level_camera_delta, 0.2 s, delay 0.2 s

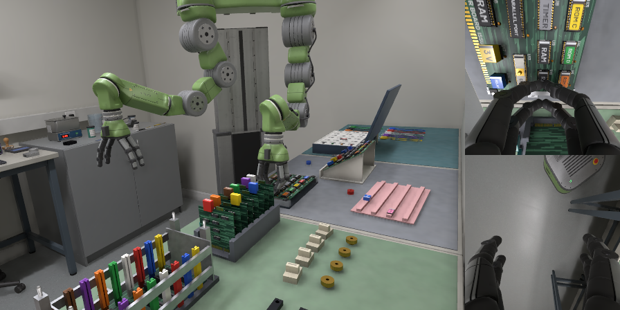R -400 285 1061, 0 100 0, 92 0 -38, 126, tips 18 -74 147, 18 74 147, -18 74 147, -18 -74 147. L 104 378 970, -7 99 -12, 84 -1 -55, 0, tips 18 7 146, 18 -7 144, -18 -6 147, -18 6 147. Base. Camera 425, -2 26 97, 100 6 0

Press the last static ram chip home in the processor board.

R500501497500500500500m500500500 L515484500501500501501t501498499i500502501m500503498r500497498 B500500500
